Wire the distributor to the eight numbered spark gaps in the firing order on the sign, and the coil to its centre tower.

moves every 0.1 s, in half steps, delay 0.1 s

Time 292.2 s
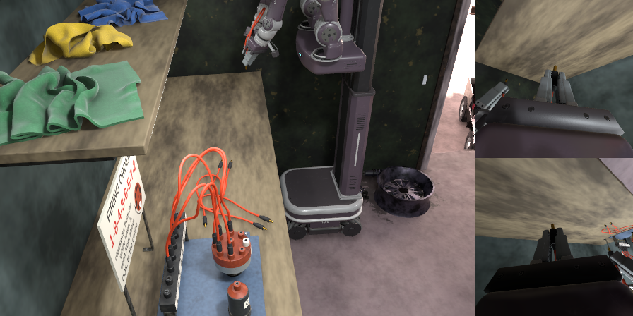C536 R494701742456580460566499425013e547591766 L495693690452584527432484428014e550580673

R514470507503504499500 L518506491518486491500
R511478505 L514504494514488494500
R505488503 L508502497
R502494501
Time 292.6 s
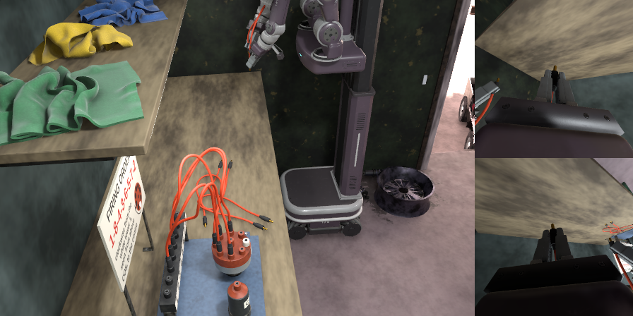C536 R497695744455582463564500423013e554585766 L499694689454582533441499420014e549581670

hold
hold
hold
B500502500
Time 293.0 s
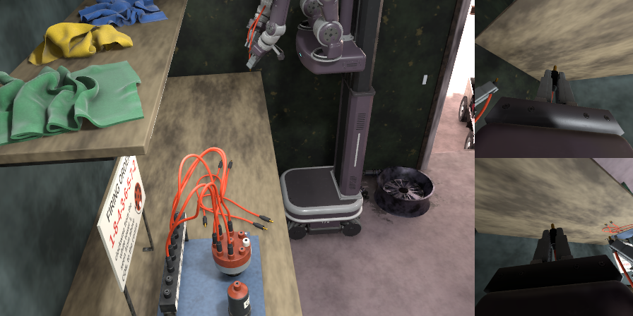C536 R497694744456582463564500423013e554585766 L499694689454582534441500419014e549581670

B500506500
B500511500
B500516500
R503498495502502501500 B500522500
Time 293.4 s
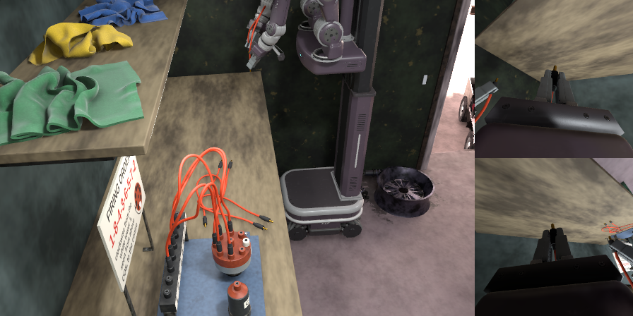C536 R497694741456581463564500423013e554585764 L499694686454582533441500419014e549581668

B500526501
B499530501
B499534500
B500539500
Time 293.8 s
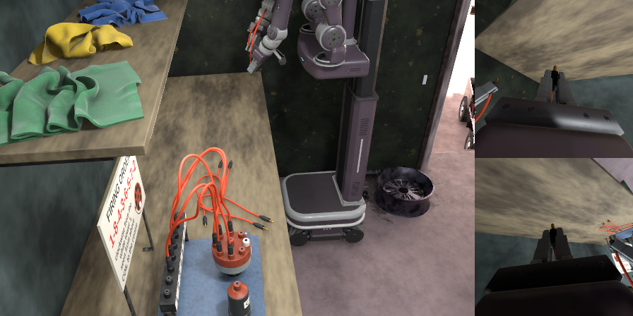C536 R498694729455582464563500423013e555585753 L499694674454582533441500419014e550581657

B500543501
B499547501
B499551501
B499554501
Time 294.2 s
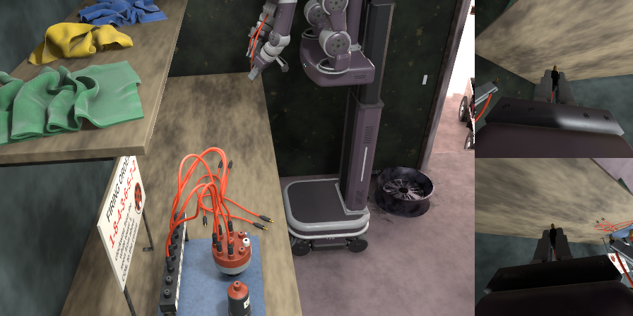C536 R499694710455582464563500423013e556585735 L500694655454582533441500419014e551581639

B499557501
B500561500
B500563500
B499566501
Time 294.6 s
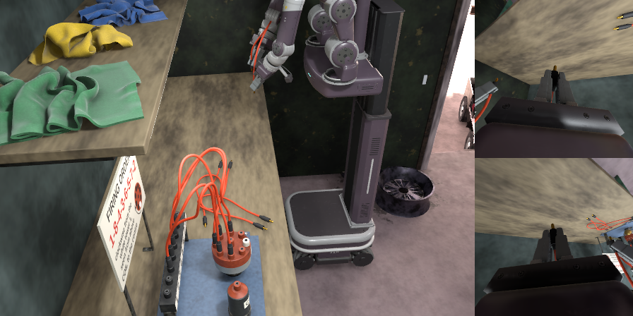C536 R500694685455582463564500423013e557585710 L502694630454582533441500419014e552581615

B499568501
B499571501
B499572501
B499574501
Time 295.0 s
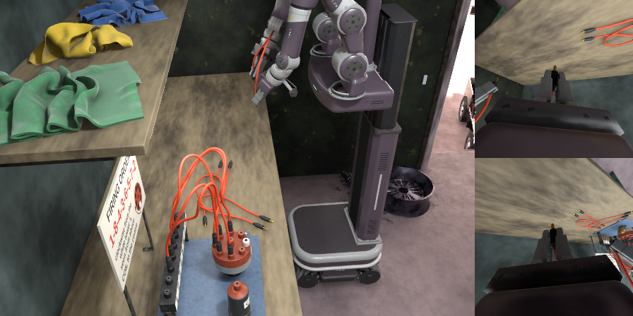C536 R501694655455582463564500423013e558585681 L503694600454582533442500419014e554581585

B499575501
B499575501
B499576501
B499577501
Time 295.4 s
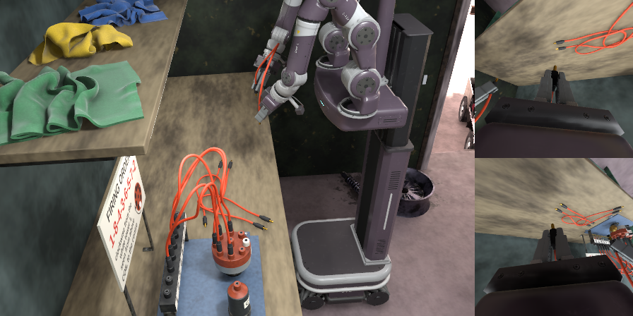C536 R503694623455582463564500423013e560585649 L505694567454582533442500419014e556581553

B499577501
B499576501
B499576501
L502498501 B499575501
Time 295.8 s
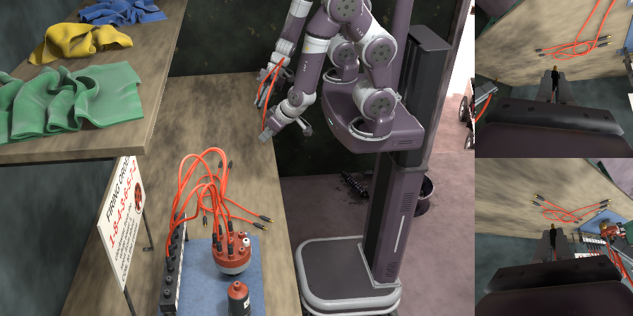C536 R505694589456582463564500423013e562585616 L507694534453582533442500418014e558581521

B499573501
B499572501
B499570501
B500568501
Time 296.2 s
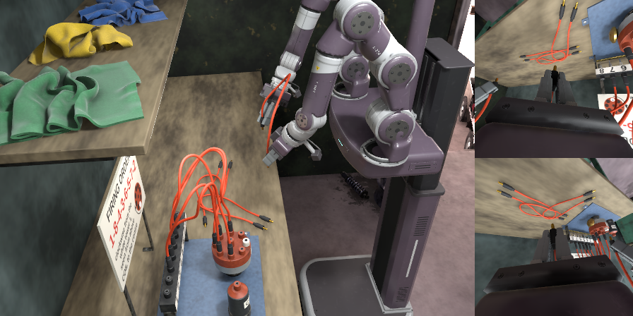C536 R507694558456582463564500424013e564585584 L509694502453582533442500418014e560581489

B500565501
B499563501
B499560501
B499557501
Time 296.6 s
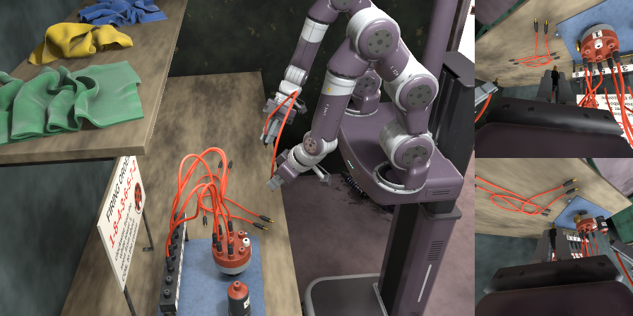C536 R508694530456582463565500424013e565585556 L511694474453582533443500418014e562581460

B499553501
B499550500
B500546500
B500542501
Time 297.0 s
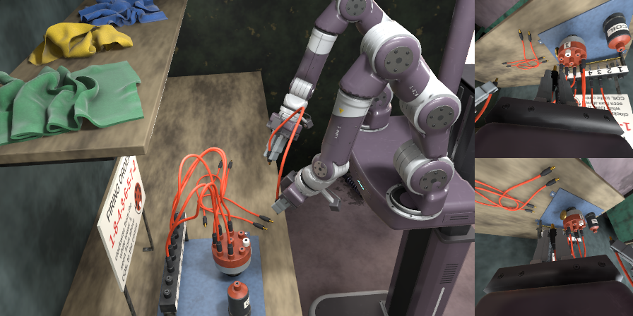C536 R510694507456582463565501424013e567585533 L513694451453582533443500418014e564581437

B500538501
B500534500
B500529500
B499525501
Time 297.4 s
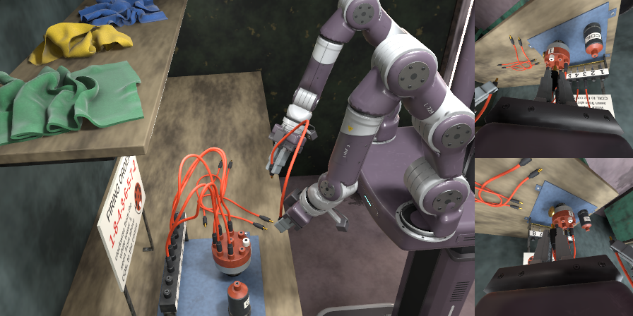C536 R511694491456582463565501424013e568585516 L514694435453582533443500418014e564581420

B499520501
B500516500
B500511500
B500506500
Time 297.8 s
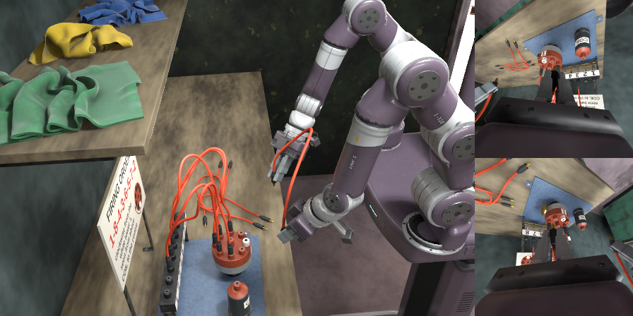C536 R512694483456582463565501424013e568585507 L515694427453582533443500418014e565581411

hold
hold
hold
hold
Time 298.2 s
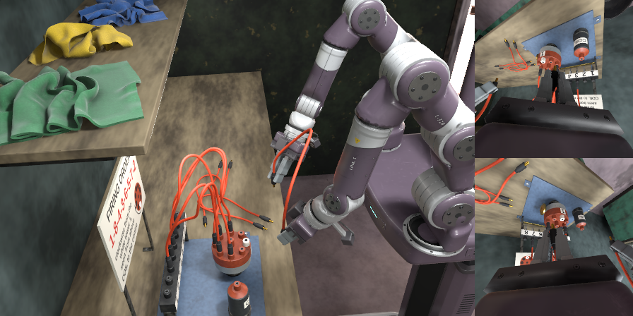C536 R512694482456582463565500424013e568585505 L515694427453582532443500418014e565581410

hold
R499498493499502502500 L498500495
R495498488500504504500 L494502490500498500500
R488496483500506504500e500504491 L492502485500496500500
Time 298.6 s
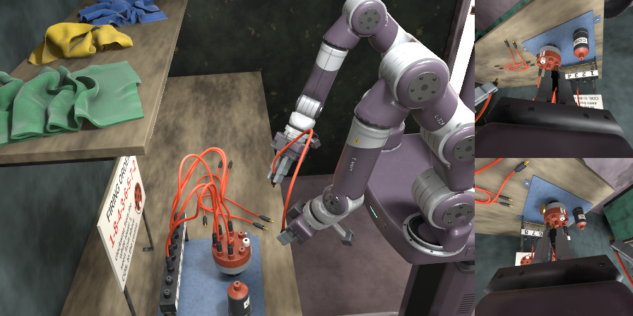C536 R511694481455581463564501423013e568585505 L514694426453582532443500418014e565581410

R485498477500508504500e494502486 L489502481500496500500e495506491
R482496473501510507500e495504484 L483506476500494500500e493510488
R482496473502510505500e499506484 L481508471499494502500e487510485
R482496473501512503500e496506485 L478508467501494503500e480510481
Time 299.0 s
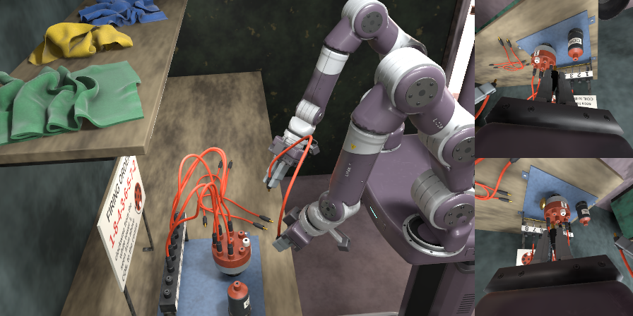C536 R507694476449580467559504419013e568586503 L511696422452582531446500416014e563583408

R483498471499512502500e493506483 L476508463501494503500e479512479
R483498471497514501500e487504480 L475510461500494500500e478512478
R480498472498514499500e482504478 L475510461500494500500e479512479
R477500471499514497500e480504477 L474510463500494500500e479512479
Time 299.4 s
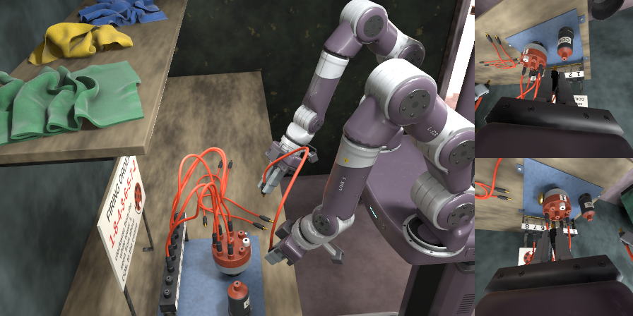C536 R503694470446579472551504414013e567587499 L505698414450582530449500414014e559586403

R473504469498514495500 L473508464499494502500e481512480
R462508464496516494500 L477508466e483512480
R451516460496516496500 L481508471500496500500e486512482
R439524461497510496500 L483504476
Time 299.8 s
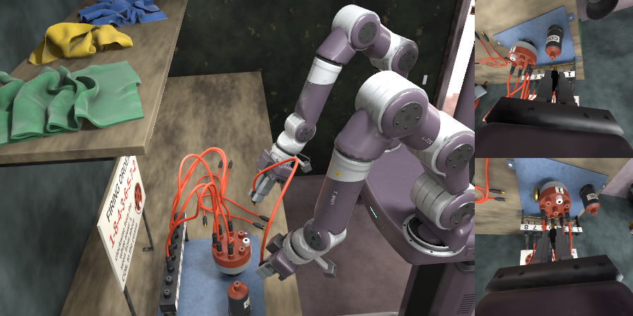C536 R495696463446581477541502409013e561589493 L500700406449581528452500412014e554589398

R432530466 L487504480
R444532477 L492502485499498502500
R462530486 L494500490
R477528493 L498498495
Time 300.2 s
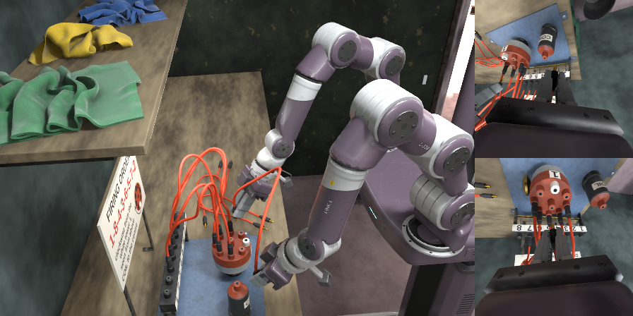C536 R482703456447582478539501408013e549596487 L497702402448581527454500411014e552590396

R486530497
R490532497
R492530498
R497518501
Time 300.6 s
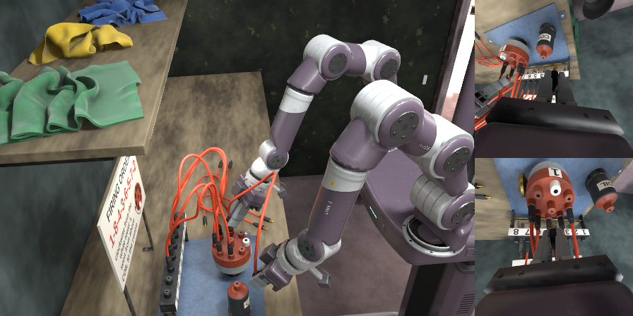C536 R479710455447582478539500408013e544603484 L497702401448581527454500411014e552591395

hold
R504498502
hold
hold
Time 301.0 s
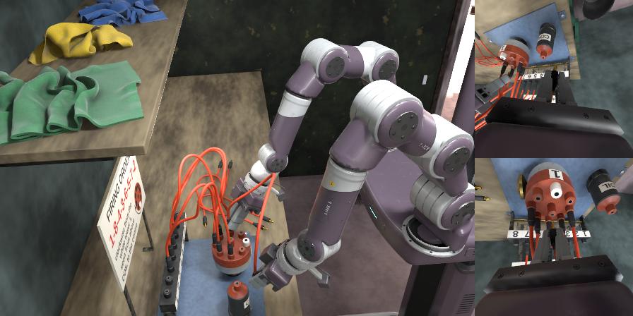C536 R479711455447582478539500408013e542605484 L497702401448581527454500411014e552591395

hold
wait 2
R503498504 L503498504
hold
hold
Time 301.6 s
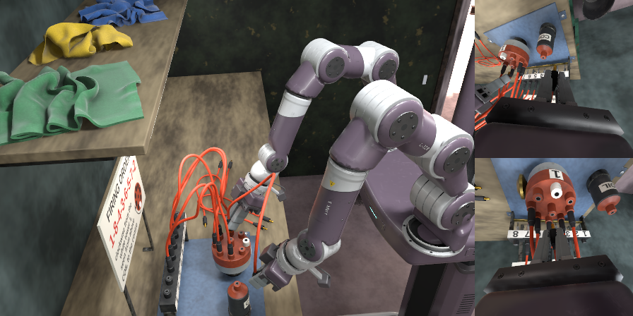C536 R479711455447582478539500408013e542605484 L496702402448581527454500411014e552591395

hold
R502506501
R503514499
R503518499
R502518501
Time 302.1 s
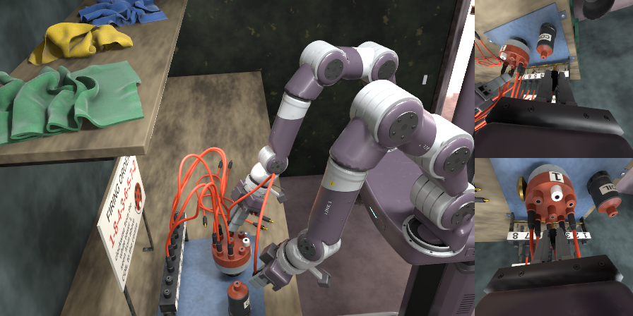C536 R479714455447582478539501408013e542606483 L496702402448581527454500411014e552591395

R502518501
R504518502
R504520502
R502520501
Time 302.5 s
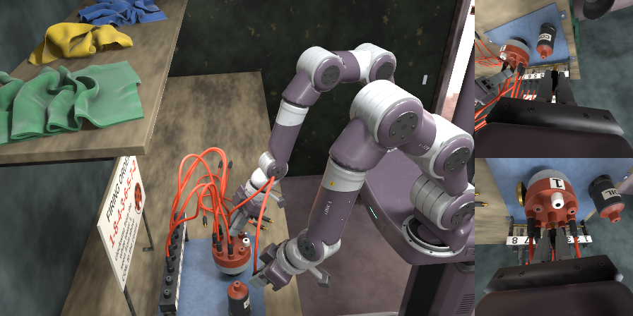C536 R479718455446582478539500408013e540609482 L496702402448581527454500411014e552591395

R503524504
R503524504501502498500 L501498503
R503524504500502496500
R501530503
